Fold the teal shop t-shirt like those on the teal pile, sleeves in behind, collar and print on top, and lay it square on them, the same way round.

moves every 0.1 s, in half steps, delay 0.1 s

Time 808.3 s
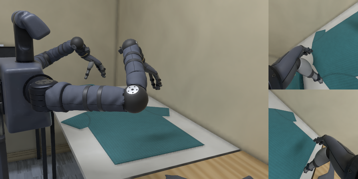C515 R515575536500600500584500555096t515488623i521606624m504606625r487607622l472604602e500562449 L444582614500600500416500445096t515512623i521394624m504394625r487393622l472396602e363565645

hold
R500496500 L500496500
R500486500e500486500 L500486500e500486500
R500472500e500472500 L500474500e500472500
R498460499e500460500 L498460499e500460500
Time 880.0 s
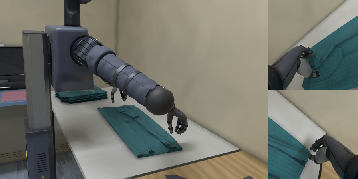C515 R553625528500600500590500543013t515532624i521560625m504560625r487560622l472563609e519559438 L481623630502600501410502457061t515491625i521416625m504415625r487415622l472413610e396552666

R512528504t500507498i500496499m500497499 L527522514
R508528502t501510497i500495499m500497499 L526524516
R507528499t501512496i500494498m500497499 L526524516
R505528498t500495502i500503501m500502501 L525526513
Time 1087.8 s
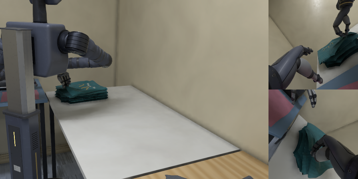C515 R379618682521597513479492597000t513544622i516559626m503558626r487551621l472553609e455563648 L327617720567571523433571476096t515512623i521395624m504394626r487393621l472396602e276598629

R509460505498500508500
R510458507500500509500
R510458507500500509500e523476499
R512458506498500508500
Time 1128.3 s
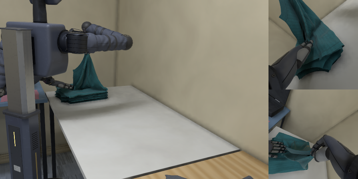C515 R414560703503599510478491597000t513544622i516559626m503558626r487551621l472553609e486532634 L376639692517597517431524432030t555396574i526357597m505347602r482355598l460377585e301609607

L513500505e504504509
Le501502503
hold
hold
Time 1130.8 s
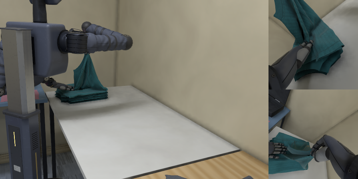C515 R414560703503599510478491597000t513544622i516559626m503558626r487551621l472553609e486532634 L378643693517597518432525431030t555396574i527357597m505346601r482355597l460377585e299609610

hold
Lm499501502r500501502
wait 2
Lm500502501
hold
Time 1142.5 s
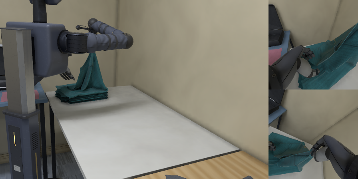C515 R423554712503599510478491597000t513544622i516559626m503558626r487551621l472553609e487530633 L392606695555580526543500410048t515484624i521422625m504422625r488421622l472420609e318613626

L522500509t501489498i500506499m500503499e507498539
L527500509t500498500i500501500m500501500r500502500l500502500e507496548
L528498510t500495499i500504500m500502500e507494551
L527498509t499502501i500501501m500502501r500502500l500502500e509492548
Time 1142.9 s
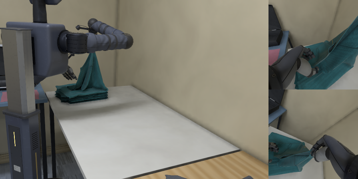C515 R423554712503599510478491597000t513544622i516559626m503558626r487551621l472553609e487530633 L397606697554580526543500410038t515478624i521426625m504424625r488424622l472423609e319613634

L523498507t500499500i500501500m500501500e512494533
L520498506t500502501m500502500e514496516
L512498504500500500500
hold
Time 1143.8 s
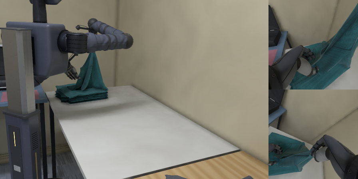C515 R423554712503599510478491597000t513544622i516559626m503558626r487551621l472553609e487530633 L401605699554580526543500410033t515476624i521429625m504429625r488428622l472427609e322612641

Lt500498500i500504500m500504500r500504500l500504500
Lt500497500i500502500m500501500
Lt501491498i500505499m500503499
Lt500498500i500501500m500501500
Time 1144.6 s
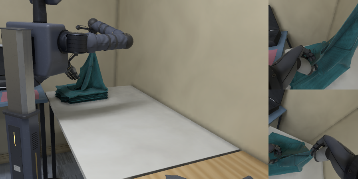C515 R423554712503599510478491597000t513544622i516559626m503558626r487551621l472553609e487530633 L401605699554580526543500410017t515467623i521436625m504434625r488435621l473433609e322612641

Lt500497499i500503499m500501499r500504500l500503500
Lt501488496i500508498m500505499
Lt499500500i500501500m499500500r500504500l500504500
Lt500494498i500503499m500502499r500503500l500503500
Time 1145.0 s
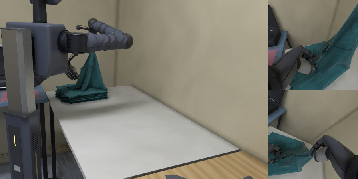C515 R423554712503599510478491597000t513544622i516559626m503558626r487551621l472553609e487530633 L401605699554580526543500410006t516461622i521442624m504438624r488439622l473436609e322612641

Lt501486495i500507497m500504498l500503500
Lt502482493i500510497
Lt502484493i500509497m500504499
Lt503480490i499513495m500505499r499502500l500501500
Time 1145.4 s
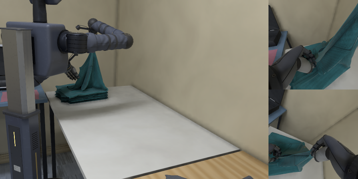C515 R423554712503599510478491597000t513544622i516559626m503558626r487551621l472553609e487530633 L401605699554580526543500410000t516456620i521442624m504441623r488441622l473440609e322612641

Lt503480490i499515494m500505499l500502500
Lt503479489i499516494m500505499r500503500l500502500
Li499517494l500502500
Lt503479488i498518493m501505498r500502500l500502500
Lt504478488r500502500l500502500
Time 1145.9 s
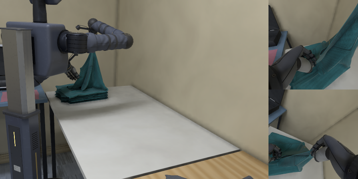C515 R423554712503599510478491597000t513544622i516559626m503558626r487551621l472553609e487530633 L401605699554580526543500410000t516453620i522442625m504444623r488445622l472442609e322612641

Lm500505498l500502500
Li499518492
Li499519492m500506498r500501500
Lt504478488
Ll500501500
Lr500501500
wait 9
L499496502
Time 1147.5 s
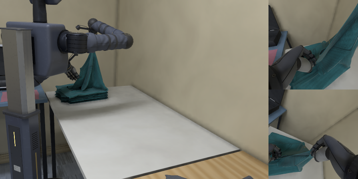C515 R423554712503599510478491597000t513544622i516559626m503558626r487551621l472553609e487530633 L401605699554580526543500410000t515453620i521442625m504445623r487448622l472446609e322612641

L499490506
L498484508
L497482510
L497482510
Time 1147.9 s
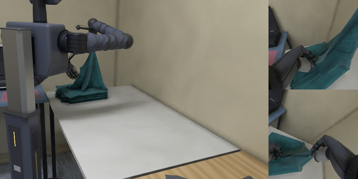C515 R423554712503599510478491597000t513544622i516559626m503558626r487551621l472553609e487530633 L401603701554580526543500410000t515453620i521442625m504445623r487448622l472446609e323611642

L497482510
L497484510
L498488508
hold
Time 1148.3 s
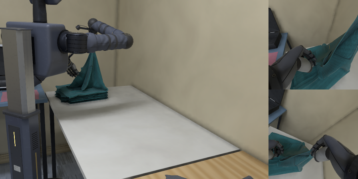C515 R423554712503599510478491597000t513544622i516559626m503558626r487551621l472553609e487530633 L400599703554580526543500410000t515453620i521442625m504445623r487448622l472446609e325611645

L500496500
hold
hold
L500500500
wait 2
L508488506
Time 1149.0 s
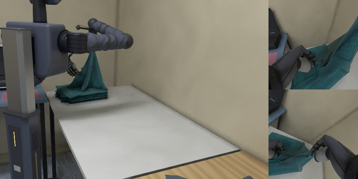C515 R423554712503599510478491597000t513544622i516559626m503558626r487551621l472553609e487530633 L400599703554580526543500410000t515453620i521442625m504445623r487448622l472446609e325611645

R499500502 L515476515501502498500
R500500504 L518468518
R499502506 L517468520501502498500
R499500506 L514468521502504496500e521488529
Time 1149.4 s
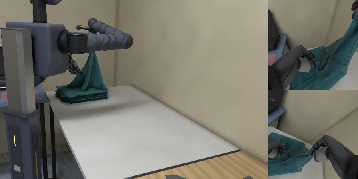C515 R423554712503599510478491597000t513544622i516559626m503558626r487551621l472553609e487530634 L403595706555579526542500409000t515453620i521442625m504445623r487448622l472446609e329609648

R499500506 L511468522502504496500e514488530
R498500508500502500500 L509468522502504496500e512488529
R498502508 L506470523503504495500e500484536
R498502508 L503476524503506495500e483482545
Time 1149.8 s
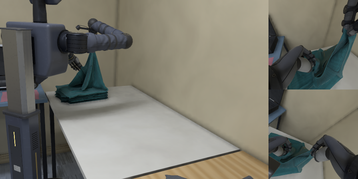C515 R423555714503599510479491597000t513544622i516559626m503558626r487551621l472553609e486530635 L406588710558578525540500408000t515453620i521442625m504445623r488448622l472446609e333607654

R496500512 L498480526501506494500e472480546
R495500513 L492486525501508494500e471486530
R497500514 L485492524503508495500e469494513
R498502517 L478498525504512493500
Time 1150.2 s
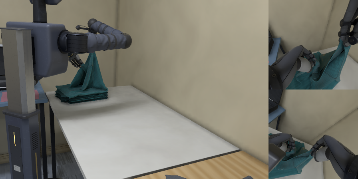C515 R422555716503599510479491597000t513544622i516559626m503558626r487551621l472553609e485530636 L406583716562575524536500407000t515453620i521442625m504445623r488448622l472446609e329603663

R498502521 L469500529503514490500
R494502524 L462502534503516490500
R493502526 L457502534503516490500
R494502524 L457500532502514492500
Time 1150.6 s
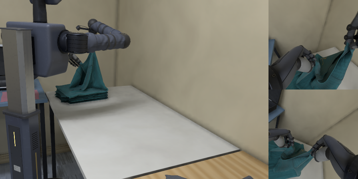C515 R422555720503599510479491597000t513544622i516559626m503558626r487551621l472553609e482530638 L400583722568571519526500404000t515453620i521442625m504445623r488448622l472446609e318603663

R494502515 L459500526501512494500
R491504504 L462502521501508494500
R484508496 L465504516503506495500
R474514489 L467510512502504496500
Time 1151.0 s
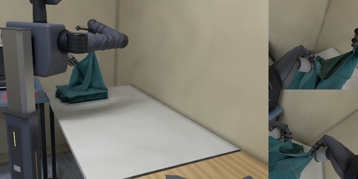C515 R420556724503599510479491597000t513544622i516559626m503558626r487551621l472553609e480531641 L392583727573567513518500402000t515453620i521442625m504445623r488448622l472446609e307602662

R464518482 L466514509t504478488
R458520476 L467516508499502497500e457494487
R457522475e489502508 L468516506501504498500e457492487
R458524476 L470516505i499520492
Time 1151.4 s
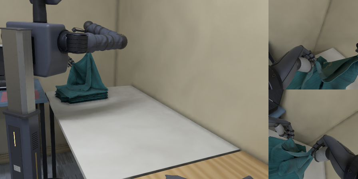C515 R413560721503599510479491597000t513544622i516559626m503558626r487551621l472553609e478532642 L385586729575565512515500401000t515453620i521442625m504445624r488448622l472446609e298601659

R461522475 L474516502501502498500
R466522478 L478514502t504478488m501506497
R471520483 L481514502500502500500m501507497r500501500l500501500
R474518484 L484512501499504502500t503479488i493516493
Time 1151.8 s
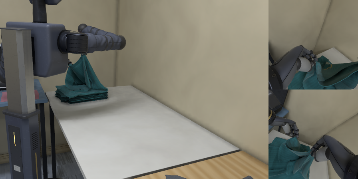C515 R405565716503599510479491597000t513544622i516559626m503558626r487551621l472553609e476534644 L379589730576564511513500401000t516451620i527446625m504445624r488448622l472446609e292600655

R476518485 L484512501
R476518485 L486510502500502500500
R478518486 L487510500i495517492
R481518488 L489510499500502500500
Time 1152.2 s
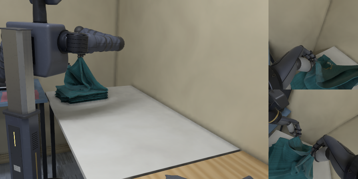C515 R400569713503599510479491597000t513544622i516559626m503558626r487551621l472553609e474536645 L376592731576564509511500401000t515451620i524445625m504445624r488449622l472447609e288599654

R483516489 L491508500
R483516489 L492508498500502500500i498518492
R486514493 L495506497
R491508495 L496504498
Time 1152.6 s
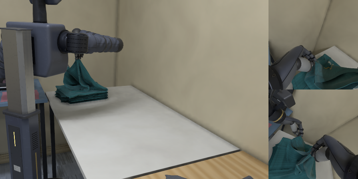C515 R396572710503599510479491597000t513544622i516559626m503558626r487551621l472553609e472538646 L373594730576564508510500400000t513450620i522444625m504445624r488449622l472447609e285598652

hold
hold
R501500498
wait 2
R495506497 L493502496
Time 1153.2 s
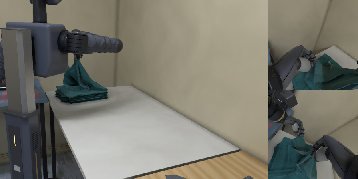C515 R394574709503599510479491597000t513544622i516559626m503558626r487551621l472553609e471539646 L373594730576564508510500400000t514450620i524445625m504444624r488449622l472447609e285598651

R488514492 L484506492
R483520489 L479510489499500502500
R481522488 L477510488
R480526487 L479514489499502502500
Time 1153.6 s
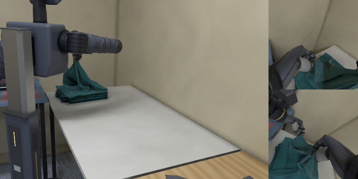C515 R392576708503599510479491597000t513544622i516559626m503558626r487551621l472553609e470540647 L370596729576565507510500400000t514450620i524445625m504444624r488449622l472447609e282598649

R480528487500498500500 L478514491
R480528487e488508505 L481514493500500504500
R479530485 L486514493
R479530485 L489514494500500504500
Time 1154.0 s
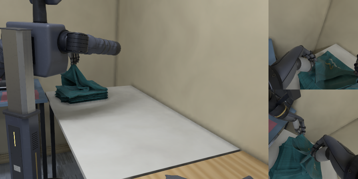C515 R388582706503599510478491597000t513544622i516559626m503558626r487551621l472553609e468543648 L366599727575566507509500400000t514450620i524445625m504444624r488449622l472447609e278596645

R481532484 L490514497
R485530485 L492512498498500504500
R485530485 L494512499498500504500
R488526485 L495512497500500504500
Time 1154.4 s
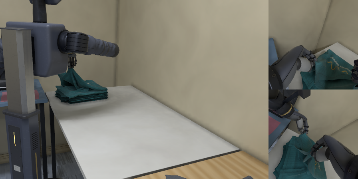C515 R384589702503599510478491597000t513544622i516559626m503558626r487551621l472553609e466547648 L363602726573568506509500400000t514450620i524445625m504444624r488449622l472447609e276595644

R489524486 L496512498
R491522486 L498510499501500503500
R492518489 L500508500500500504500
R495512493
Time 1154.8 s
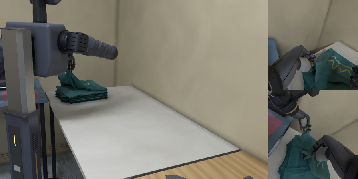C515 R382594699503599510478491597000t513544622i516559626m503558626r487551621l472553609e464551648 L363604726571570506509500400000t514450620i524444625m504444624r488449622l472447609e276595643

hold
hold
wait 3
R502496492
R504492484 L498502499
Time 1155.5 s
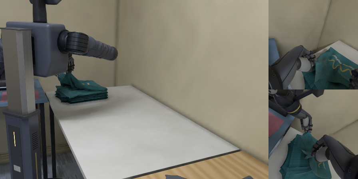C515 R381596698503599510478491597000t513544622i516559626m503558626r487551621l472553609e464552648 L363605726570571506509500400000t514450620i524444625m504444624r488449622l472447609e276595643

R505490478 L499502497
R508492475e511490497 L499502497500498500500
R511494474498502499500 L499502497
R514496473 L498504499
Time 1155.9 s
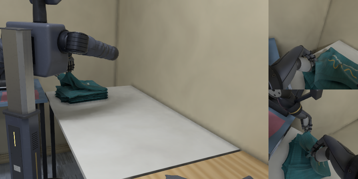C515 R382594694503599510478491597000t513544622i516559626m503558626r487551621l472553609e466551647 L362605725570571507509500400000t514450620i524444625m504444624r488449622l472447609e276596643

R516498474 L499504497
R521502473 L499504497500498500500
R529508474 L503506495
R533514475 L505508491500496500500
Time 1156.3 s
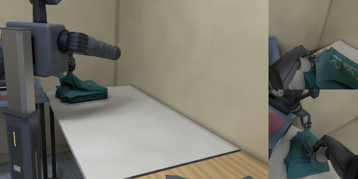C515 R386594689503600509479492597000t513544622i516559626m503558626r487551621l472553609e469551645 L362606725570571507510500401000t514450620i524444625m504444624r488449622l472447609e276596642

R532518478 L506508489500496500500
R526518480 L503506490500494500500
R520520483 L504506493
R515522485 L504506493500496500500
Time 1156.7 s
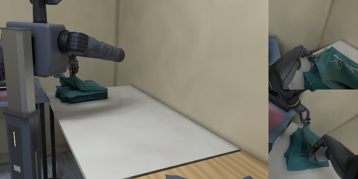C515 R392597684503600509479492597000t513544622i516559626m503558626r487551621l472553609e476553640 L363608723570571509513500401000t514450620i524444625m504444624r488449622l472447609e278598639

R511522488 L504506493500496500500
R510522489e510506489 L505504491500496500500
R509522491e507506490 L504504493500496500500
R506522492e505510491 L503504495
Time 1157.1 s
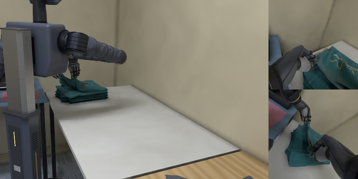C515 R395602681503600509479492597000t513544622i516559626m503558626r487551621l472553609e478555637 L364609722570571511516500401000t514450620i524444625m504444624r488449622l472447609e280600636

R503520495e504512493 L503504495500498500500
R502518496e503510495 L503502495500498500500
R503512499e502504496 L502500496500498500500
hold
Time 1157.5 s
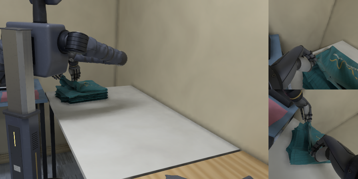C515 R396606680503600509479492597000t513544622i516559626m503558626r487551621l472553609e479557635 L364610721570571513518500402000t514450620i524444625m504444624r488449622l472447609e282601635

L500500500
hold
hold
hold
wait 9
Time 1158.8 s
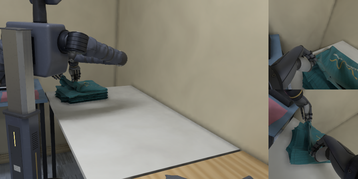C515 R396607680503600509479492597000t513544622i516559626m503558626r487551621l472553609e479557635 L364610721570571513518500402000t514450620i524444625m504444624r488449622l472447609e282601634

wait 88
R490492502 L498500504
R481484502503500499500 L495500509
R476480503 L494498512
R474482502 L494498512
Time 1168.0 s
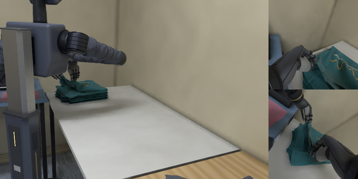C515 R393605680504599510479491597000t513544622i516559626m503558626r487551621l472553609e478557637 L364610722570571513518500402000t514450620i524444625m504444624r488449622l472447609e282601635

R476486503 L494500511
R477488501 L495500509
R482490500 L496498507
R485494499 L497498505
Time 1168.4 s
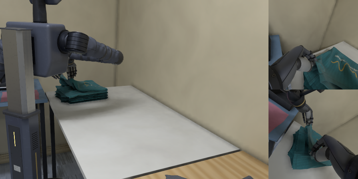C515 R388602681504599510479491597000t513544622i516559626m503558626r487551621l472553609e473557641 L363610724570571513518500402000t514450620i524444625m504444624r488449622l472447609e281600637

R491498500 L498500504
R496502498 L499502502
R503512495 L500506496499498502500
R507522490 L503510490
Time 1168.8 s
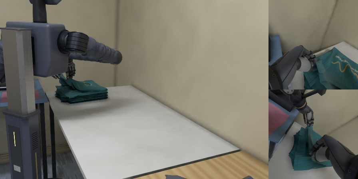C515 R387602681504599510479491597000t513544622i516559626m503558626r487551621l472553609e471557642 L362610725570571513518500402000t514450620i524444625m504444624r488449622l472447609e281600637

R511532488 L505514487501496503500
R511538488e510516485 L505518487501494503500
R507542490e509516487 L503520490498494504500
R505540494e504518488 L501518494498494504500
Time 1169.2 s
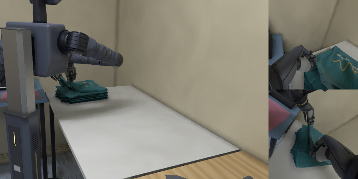C515 R389609678504599510479491597000t513544622i516559626m503558626r487551621l472553609e473560639 L363613722568572515522500402000t514450620i524444625m504445624r488449622l472447609e283602634

R494538499502500496500e489520499 L495518502500494504500
R483536502502500492500 L488520510499492506500
R472532506503500490500 L482520518497492505500
R467532508502502488500 L480518521497492505500
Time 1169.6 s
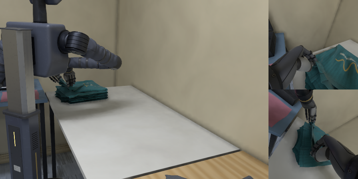C515 R387617678507599511478491597000t513544622i516559626m503558626r487551621l472553609e471564639 L361617723564575518527500404000t514450620i524444625m504445624r488449622l472447609e285604632

R471526508502502488500 L483514520499494506500e500498509
R477520506503500490500 L486514518499494506500e500498509
R483516507504500493500 L488512514499494506500
R485514508501500494500 L492510512499494506500
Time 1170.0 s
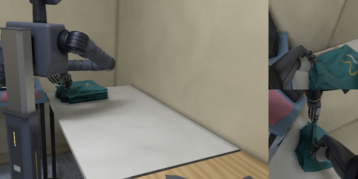C515 R381622680515598513478491597000t513544622i516559626m503558626r487551621l472553609e461568643 L358621728560577520531500405000t514450620i524444625m504445624r488449622l472447609e286604634

R487512507501502494500 L493508510497496505500
R487510507501502494500 L493508510497496505500
R490510506 L493508510
R492508507502500496500 L495506509500498504500
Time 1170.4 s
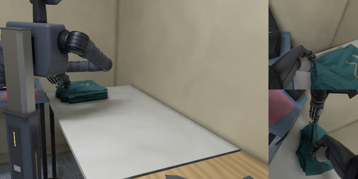C515 R379625682520597513479491597000t513544622i516559626m503558626r488551621l472553609e456569645 L356623730557580520534500406000t514450620i524444625m504445624r488449622l472447609e287604635

R495504506502500496500 L496504507499498506500
R495502504 L497502505497498505500
R496502503501500498500 L498502504
hold
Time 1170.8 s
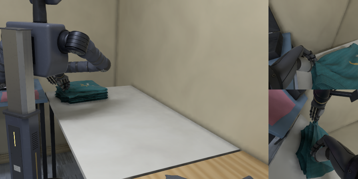C515 R378626683522597514479491597000t513544622i516559626m503558626r488551621l472553609e453570645 L355624731554582520535500406000t514450620i524444625m504445624r488449622l472447609e288604637

hold
hold
hold
R505486498497500505500 L502492496502504496500
R510472498496498512500e529484497 L504484493505506491500
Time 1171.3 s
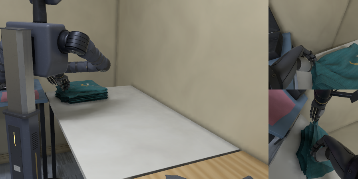C515 R377626683522597514479491597000t513544622i516559626m503558626r488551621l472553609e453570645 L355624731554582520535500406000t514450620i524444625m504445624r488449622l472447609e288604637

R514464498497498514500e539480495 L506478489504508488500
R518464496495498513500e540482492 L509478487504510488500
R522462498495500513500e542482488 L511478488503510490500
R525462499497500514500 L511478488503508490500
